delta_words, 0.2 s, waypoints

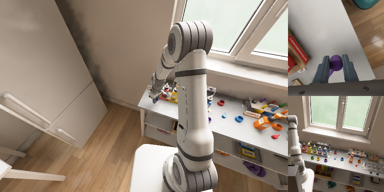R 87 694 501, 0 100 0, -70 0 -72, 23. Base. Camera 750, 0 79 62, 100 0 0

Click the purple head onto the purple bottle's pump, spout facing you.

R right 41 up 24 near 9 ccw 24 close 23 B500500500
